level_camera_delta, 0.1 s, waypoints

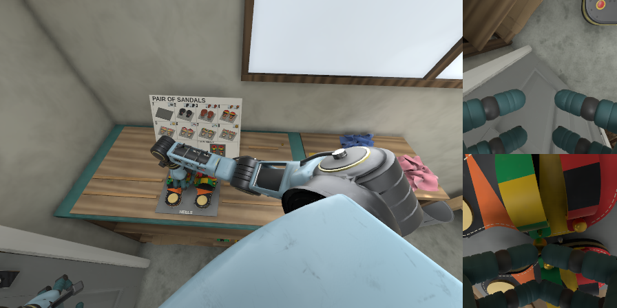R -183 654 339, 20 98 -6, 29 0 96, 2, tips 19 -9 109, 19 9 108, -19 5 109, -19 -6 109. L -427 604 -54, -11 98 13, 63 17 -76, 22, tips 19 19 109, 19 -19 109, -19 -19 109, -19 19 109. Base. Head -40 53. Camera 1565, 0 80 60, 100 0 0

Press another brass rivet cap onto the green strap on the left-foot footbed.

R501505499500501500498t500503498i500495497m500494496r500506496 L500500500500500500499t500500500i500499500m500500500r500500500 B500500500 E500500
